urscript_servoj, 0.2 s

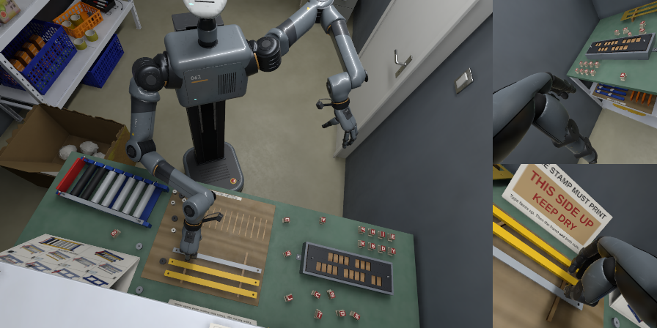R joints 25 28 -33 92 0 -82 69, 638 -223 130, 4 -3 -100, 86 -51 5, 21, tips 16 28 123, 25 66 124, 6 65 125, -13 40 66. L joints 90 138 -98 128 -101 51 -140, 399 442 324, 0 0 -100, -90 -43 0, 96, tips 17 13 122, 29 -106 123, 6 -107 125, -18 -107 121. Torso joints 798. Base. Camera 788 -160 1178, -38 21 -90, 31 95 9
servoj([0.4433, 0.4856, -0.5825, 1.5984, 0.0042, -1.4290, 1.2065]) # right
rq_move(200) # right
set_thumb([0.016, 0.028, 0.123]) # right
set_index([0.025, 0.066, 0.124]) # right
set_middle([0.006, 0.065, 0.125]) # right
set_ring([-0.013, 0.040, 0.066]) # right
servoj([1.5632, 2.4149, -1.7043, 2.2373, -1.7601, 0.8895, -2.4354]) # left
rq_move(0) # left
set_thumb([0.017, 0.013, 0.122]) # left
set_index([0.029, -0.106, 0.123]) # left
set_middle([0.006, -0.107, 0.125]) # left
set_ring([-0.018, -0.107, 0.121]) # left
set_torso([0.798])
set_base([0.000, 0.000, 0.0000])

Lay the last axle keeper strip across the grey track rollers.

servoj([0.5673, 0.3986, -0.6421, 1.4225, -0.0020, -1.3980, 1.2506]) # right
rq_move(199) # right
set_thumb([0.017, 0.028, 0.123]) # right
set_index([0.025, 0.065, 0.124]) # right
servoj([1.5637, 2.4154, -1.7040, 2.2362, -1.7570, 0.8900, -2.4382]) # left
set_base([0.000, 0.000, 0.0003])
